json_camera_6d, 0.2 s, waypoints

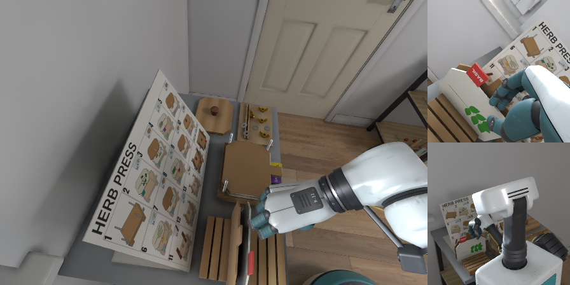R 110 169 415, -20 56 81, -96 5 -27, 14, tips 15 32 124, 23 61 126, 7 62 125, -10 40 66, -22 39 60. Base. Camera 608, 8 -59 -80
{"arm": {"position": [0.110, 0.169, 0.415], "rotation": [0.187, 0.828, -0.529, -0.962, 0.045, -0.268], "gripper": 0.014, "thumb": [0.015, 0.032, 0.124], "index": [0.023, 0.061, 0.126], "middle": [0.007, 0.062, 0.125], "ring": [-0.010, 0.040, 0.066], "little": [-0.022, 0.039, 0.060]}, "base": [0.000, 0.000, 0.000]}

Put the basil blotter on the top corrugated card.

{"arm": {"position": [0.089, 0.180, 0.372], "rotation": [0.020, 0.651, -0.759, -0.974, -0.159, -0.161], "gripper": 0.014, "thumb": [0.015, 0.032, 0.124], "index": [0.023, 0.061, 0.126], "middle": [0.007, 0.062, 0.126], "ring": [-0.010, 0.040, 0.065], "little": [-0.021, 0.039, 0.060]}, "base": [0.000, 0.000, 0.000]}
